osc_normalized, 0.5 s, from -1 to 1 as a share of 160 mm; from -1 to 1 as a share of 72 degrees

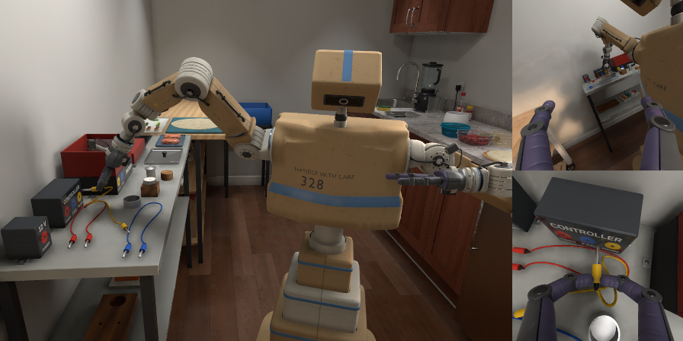R 248 -714 75, 28 -44 -85, -85 -52 -2, 8, tips 0 -14 130, 0 11 131. L 258 151 215, 7 -99 -7, -96 -5 -27, 126, tips 0 75 146, 0 -74 147. Base. Camera 1151 4 525, -92 -22 -34, -24 97 3

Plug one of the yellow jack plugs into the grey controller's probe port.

[-0.063, -0.088, -0.172, -0.009, 0.008, -0.145, 1.00, 0.000, 0.000, 0.000, 0.000, 0.000, 0.000, 0.000, 0.000, 0.000, 0.000, 0.000, 0.000, -1.00, 0.000, 0.000, 0.000, 0.000, 0.000, 0.000, 0.000, 0.000, 0.000]
